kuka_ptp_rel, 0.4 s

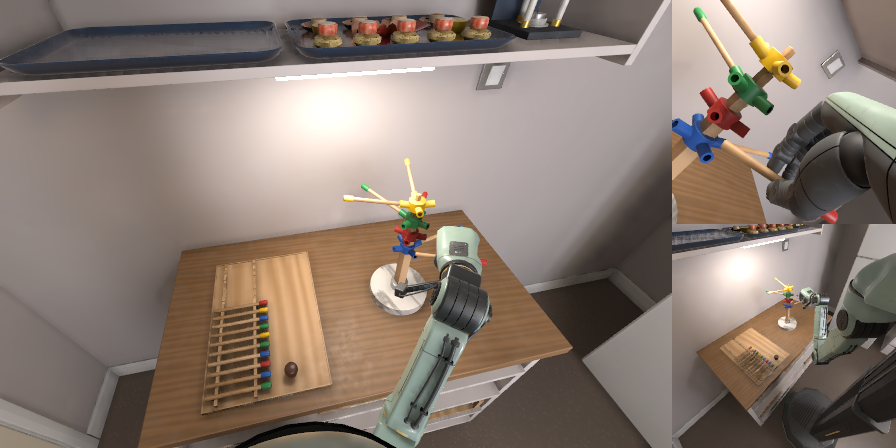R joints 46 12 133 12 -77 -18, 514 -365 284, 38 -39 -84, 79 -34 51, 5, tips 20 42 148, 31 66 150, 8 66 150, -14 52 68. Torso joints 696. Base. Head -11 43. Camera 111 -16 821, 72 -14 -68, -19 -98 0

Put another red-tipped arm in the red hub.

PTP_REL {A1 0.66, A2 2.54, A3 -7.32, A4 -1.80, A5 9.46, A6 1.09}
GRIP(0.0)
